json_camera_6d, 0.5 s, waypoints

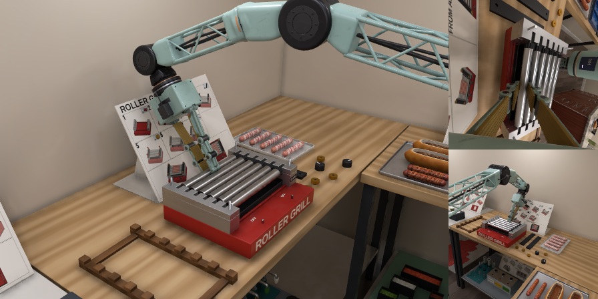R -45 45 1278, 46 89 2, 66 -32 -68, 24. Base. Camera 688, 1 -91 -42
{"arm": {"position": [-0.045, 0.045, 1.278], "rotation": [0.597, -0.329, 0.731, 0.657, -0.323, -0.682], "gripper": 0.024}, "base": [0.000, 0.000, 0.000]}

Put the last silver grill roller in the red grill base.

{"arm": {"position": [-0.045, 0.045, 1.278], "rotation": [0.597, -0.330, 0.731, 0.657, -0.322, -0.681], "gripper": 0.039}, "base": [0.000, 0.000, 0.000]}
